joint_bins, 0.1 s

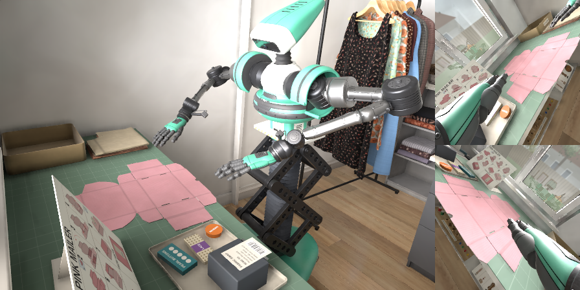R joints 3 78 -21 129 39 -33 34, 445 -232 838, 20 9 -98, 88 42 22, 29, tips 55 104 74, 27 143 97, 5 153 102, -18 145 97, -40 123 85. L joints 44 107 -64 139 42 -16 45, 396 277 896, 22 -10 -97, -88 41 -24, 29, tips 55 -104 74, 27 -143 97, 5 -153 102, -18 -145 97, -39 -120 88. Torso joints 240. Base. Camera 968 1060 1440, -46 -79 -39, -87 49 3

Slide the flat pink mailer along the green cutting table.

128 128 128 129 127 127 128 79 128 128 128 128 128 128 128 128 128 128 128 128 128 128 128 128 129 128 128 128 129 128 78 128 128 128 128 128 128 128 128 128 128 128 128 128 128 128 128 142 117 130
